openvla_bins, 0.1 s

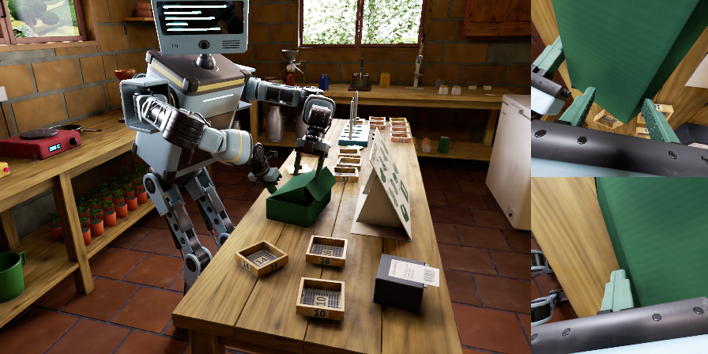R 37 67 1444, 41 71 57, 81 0 -58, 0. L 145 -8 1349, -21 98 0, 88 19 -44, 70. Base. Camera 1406, -2 -93 -37

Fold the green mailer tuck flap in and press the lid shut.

128 128 128 128 128 128 1 128 128 128 128 128 128 162 128 128 128
